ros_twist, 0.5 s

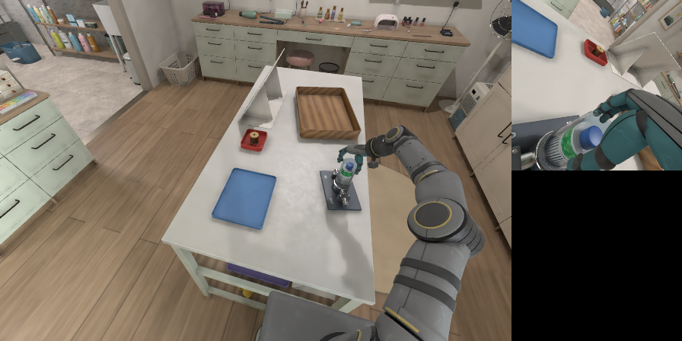R 658 7 950, 0 -2 -100, 62 78 -1, 63, tips 14 1 105, 18 77 106, 3 76 105. Base. Head 16 48. Camera 16 180 1555, 64 18 -74, 27 -96 0

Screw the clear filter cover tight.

twist: {linear: {x: 0.000, y: -0.001, z: 0.000}, angular: {x: 0.00, y: 0.01, z: 0.02}}
gripper: {position: 0.038}
thumb: {thumb_x: 0.002, thumb_y: 0.044, thumb_z: -0.001}
index: {index_x: 0.000, index_y: -0.025, index_z: 0.001}
middle: {middle_x: 0.000, middle_y: -0.010, middle_z: -0.002}
cmd_vel: {linear: {x: 0.000, y: 0.000}, angular: {z: 0.000}}
head: {pan: 0.00, tilt: 0.00}
